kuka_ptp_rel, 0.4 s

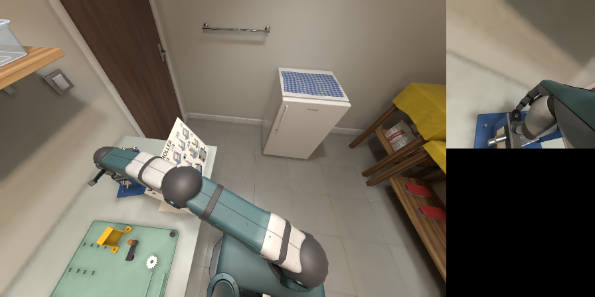R joints -77 64 47 32 8, 215 766 160, -8 2 -100, 33 94 -1, 12, tips 12 28 124, 17 66 125, 6 45 63. Torso joints 660. Base. Camera 12 189 803, 59 13 -80, 21 -98 0

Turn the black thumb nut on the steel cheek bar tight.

PTP_REL {A1 -0.43, A2 0.37, A3 -0.89, A4 0.28, A5 -8.90}
GRIP(18.7)
SET_thumb({thumb_x 2.6, thumb_y -2.7, thumb_z 0.0})
SET_index({index_x -1.1, index_y 1.4, index_z 0.0})
SET_middle({middle_x 0.0, middle_y -1.2, middle_z 8.7})
